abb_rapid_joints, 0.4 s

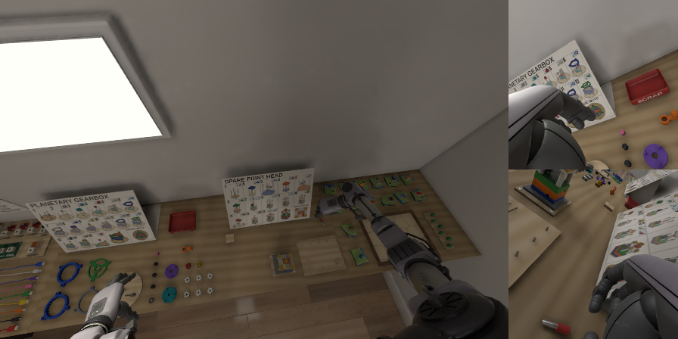R joints -1 38 61 82 -69 -100, 319 -483 41, 0 0 -100, 40 92 0, 10, tips 16 29 108, 22 64 109, 5 44 74, -11 40 66, -27 37 59. L joints -19 19 133 11 -76 13, 369 319 271, 0 0 -100, -100 0 0, 96, tips 15 12 123, 26 -105 124, 5 -106 125, -16 -106 122, -40 -102 103. Torso joints 763. Base. Head -28 58. Camera 221 -32 961, 47 -25 -85, -47 -88 0
T_ROB_R: MoveAbsJ [-0.7,38.1,61.4,81.7,-69.2,-100.3], vmax, fine, tool0;
T_ROB_R: g_MoveTo 9.7;
T_ROB_R: Set_thumb [15.6,29.0,108.1];
T_ROB_R: Set_index [22.4,63.9,109.2];
T_ROB_R: Set_middle [5.0,43.5,73.9];
T_ROB_R: Set_ring [-11.3,40.3,65.8];
T_ROB_R: Set_little [-27.0,37.3,59.1];
T_ROB_L: MoveAbsJ [-19.0,19.1,133.3,10.8,-76.0,13.4], vmax, fine, tool0;
T_ROB_L: g_MoveTo 96.0;
T_ROB_L: Set_thumb [15.0,12.0,123.1];
T_ROB_L: Set_index [25.9,-105.4,124.4];
T_ROB_L: Set_middle [5.0,-106.2,125.3];
T_ROB_L: Set_ring [-16.1,-106.3,121.7];
T_ROB_L: Set_little [-39.7,-102.0,103.2];
Set_torso [762.6];
Set_base [0.0,0.0,0.0];
Set_head [-28.0,58.0];

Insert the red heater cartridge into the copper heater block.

T_ROB_R: MoveAbsJ [1.8,36.0,55.2,81.0,-68.5,-104.4], vmax, fine, tool0;
T_ROB_R: Set_thumb [15.7,29.4,108.1];
T_ROB_R: Set_index [22.2,63.4,109.1];
T_ROB_R: Set_middle [5.0,43.9,73.7];
T_ROB_R: Set_ring [-11.5,39.9,65.2];
T_ROB_R: Set_little [-27.4,37.8,58.3];
T_ROB_L: MoveAbsJ [-19.1,19.4,133.3,11.0,-76.0,13.6], vmax, fine, tool0;
Set_base [0.2,0.2,0.0];
